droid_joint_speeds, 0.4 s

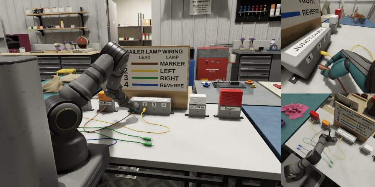R joints 39 50 46 103 75 -50 -3, 594 -90 37, 63 16 -76, -1 -98 -21, 4, tips 14 28 104, 13 51 105, 6 37 56. Torso joints 512. Base. Camera -447 -358 463, 94 20 -29, 21 -98 -3

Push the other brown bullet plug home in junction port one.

[-0.07, 0.09, -0.01, -0.20, 0.08, -0.01, -0.15, 1.00, 0.000, 0.000, 0.000, 0.000, 0.000, 0.000, 0.000, 0.000, 0.000, 0.000, 0.000, 0.000, 0.000]
